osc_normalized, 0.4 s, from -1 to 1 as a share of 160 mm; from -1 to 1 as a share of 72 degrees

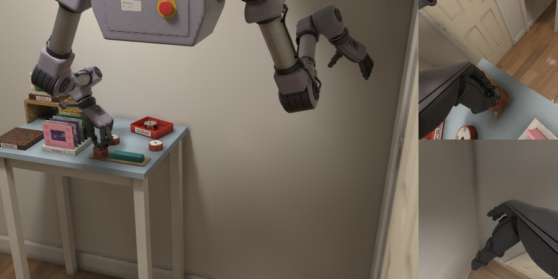R 535 -442 341, 46 15 -87, 13 -99 -10, 96, tips 15 -12 123, 26 105 124, 5 106 125, -16 106 122, -40 102 103. L 305 374 47, 1 0 -100, 30 95 0, 16, tips 15 -32 123, 22 -62 125, 5 -63 124, -12 -43 56, -28 -40 51. Base. Camera -1211 -495 816, 88 27 -40, 29 -96 1

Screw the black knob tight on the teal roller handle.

[0.000, 0.000, 0.000, 0.000, 0.000, 0.000, -1.00, 0.000, 0.000, 0.000, 0.000, 0.000, 0.000, 0.000, 0.000, 0.000, 0.000, 0.000, 0.000, 0.000, 0.000, 0.000, 0.003, -0.003, 0.001, -0.008, 0.001, -0.124, 0.97, -0.013, 0.033, 0.026, 0.000, -0.014, 0.007, 0.000, -0.019, 0.013, 0.000, 0.000, 0.000, 0.000, 0.000, 0.000, 0.000, 0.000, 0.000]
